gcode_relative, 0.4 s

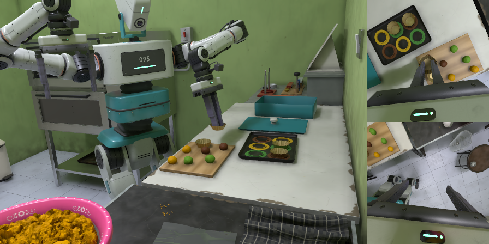R 358 -362 293, 0 0 -100, 0 -100 0, 128. L 479 109 110, 28 7 -96, 26 -97 0, 20. Base. Camera 1327 -592 438, -81 52 -28, 56 83 -7

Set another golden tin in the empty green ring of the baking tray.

T2 G91 G1 X78.3 Y45.2 Z-7.9 A0.0 B0.0 C0.0 S20.2
